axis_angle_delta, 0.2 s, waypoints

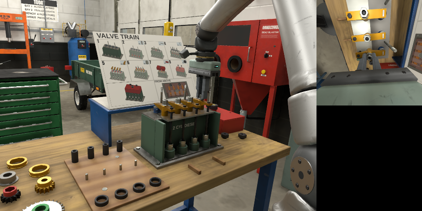R 540 -227 191, 0 -1 -100, 100 -1 0, 16. Base. Camera -55 367 366, 80 -54 -26, -55 -83 4

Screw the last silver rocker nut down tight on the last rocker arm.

position: -0.1 0.0 -0.1; rotation: 0.00 0.00 -1.00 26.1; gripper: 0.0
base: 0.0 0.0 0.0
